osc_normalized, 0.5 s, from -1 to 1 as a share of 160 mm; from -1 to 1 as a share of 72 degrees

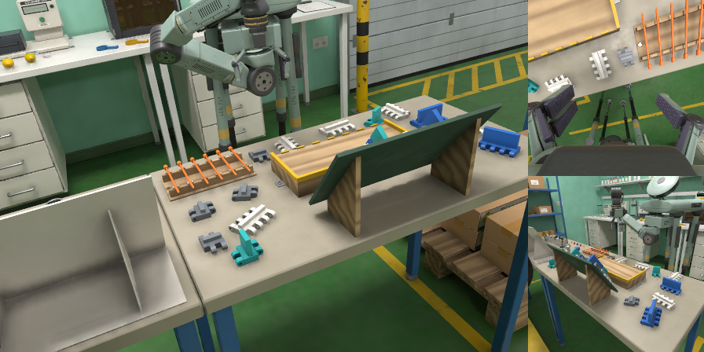R 552 -5 1069, 0 0 -100, 0 -100 0, 120. Base. Camera 1753 -94 1462, -86 4 -51, 11 99 -10

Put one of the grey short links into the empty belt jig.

[0.000, 0.000, 0.000, 0.000, 0.000, 0.000, -1.00, 0.455, -0.570, 0.090]
